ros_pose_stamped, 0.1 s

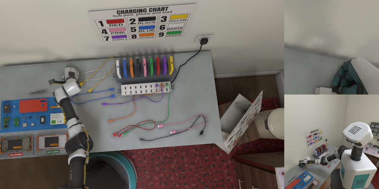R 613 -453 825, 32 35 -88, 66 -75 -5, 12, tips 17 28 106, 17 66 107, 6 43 74, -10 40 66, -21 39 60. Base. Camera 48 -548 2091, 12 -11 -99, -72 -70 -1
pose: {position: {x: 0.6135, y: -0.4525, z: 0.8250}, orientation: {x: -0.909, y: -0.338, z: -0.219, w: 0.111}}
gripper: {position: 0.0116}
thumb: {thumb_x: 0.0174, thumb_y: 0.0279, thumb_z: 0.1062}
index: {index_x: 0.0175, index_y: 0.0657, index_z: 0.1075}
middle: {middle_x: 0.0061, middle_y: 0.0432, middle_z: 0.0741}
ring: {ring_x: -0.0098, ring_y: 0.0402, ring_z: 0.0664}
little: {little_x: -0.0210, little_y: 0.0387, little_z: 0.0600}
base: {forward: 0.0000, left: 0.0000, turn_left: 0.000}

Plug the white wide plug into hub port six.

pose: {position: {x: 0.6173, y: -0.4487, z: 0.8153}, orientation: {x: -0.909, y: -0.337, z: -0.219, w: 0.110}}
gripper: {position: 0.0120}
index: {index_x: 0.0175, index_y: 0.0654, index_z: 0.1073}
middle: {middle_x: 0.0061, middle_y: 0.0433, middle_z: 0.0743}
ring: {ring_x: -0.0099, ring_y: 0.0401, ring_z: 0.0661}
little: {little_x: -0.0208, little_y: 0.0386, little_z: 0.0600}
